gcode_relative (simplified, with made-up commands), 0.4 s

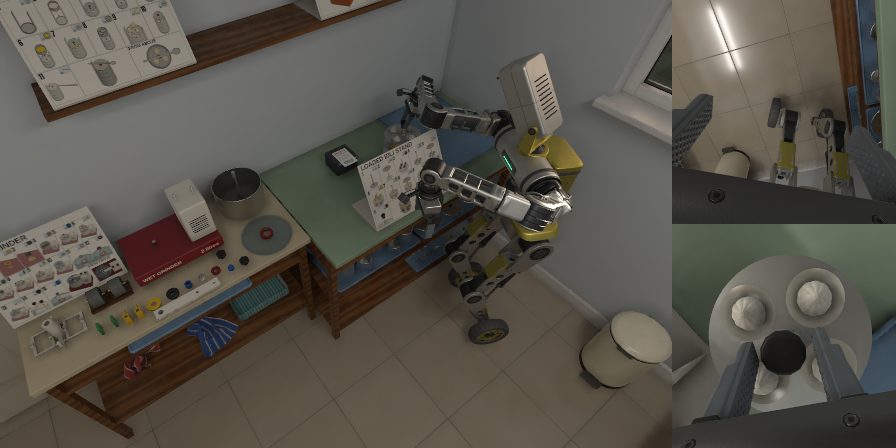R 361 -506 995, 33 -1 -94, -3 -100 0, 44. L 490 231 1166, 0 0 -100, 0 -100 0, 110. Base. Camera 839 1038 2154, -6 -64 -76, -99 12 -3

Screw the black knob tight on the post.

T1 G91 G1 X0.4 Y0.2 Z1.0 A0.5 B15.1 C0.1 S44.1
